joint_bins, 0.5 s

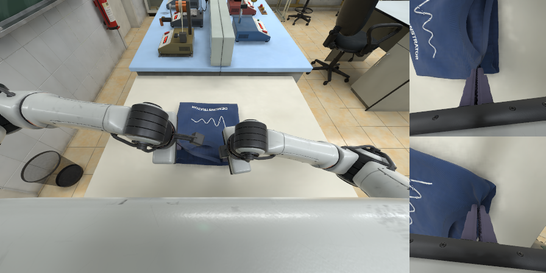R joints 45 30 -71 130 -139 105 164, 348 -81 834, 26 4 -97, -95 -16 -26, 5. L joints 78 34 -93 133 -123 93 9, 369 98 886, 34 0 -94, -94 1 -34, 2. Torso joints 364. Base. Head 0 58. Camera 139 0 1319, 53 0 -85, 0 -100 0

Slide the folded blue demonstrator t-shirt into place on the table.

127 129 126 131 122 126 129 3 128 128 128 128 128 128 128 4 128 128 128 128 128 128
